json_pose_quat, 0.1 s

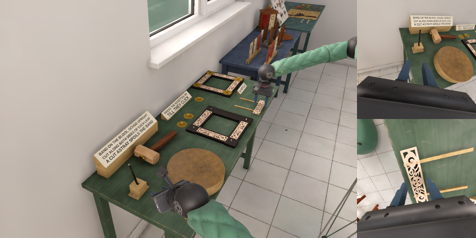R 670 -453 811, 0 0 -100, 100 1 0, 48. L 728 527 994, 71 -34 -61, -43 -90 0, 30. Base. Camera 376 1005 1688, 42 -71 -57, -86 -50 -1
{"right": {"position": [0.670, -0.453, 0.811], "rotation": [0.001, 0.702, 0.712, -0.001], "gripper": 0.048}, "left": {"position": [0.728, 0.527, 0.994], "rotation": [0.098, 0.876, -0.197, 0.429], "gripper": 0.030}, "base": [0.000, 0.000, 0.000]}

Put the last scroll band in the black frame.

{"right": {"position": [0.669, -0.453, 0.801], "rotation": [0.001, 0.699, 0.715, -0.002]}}
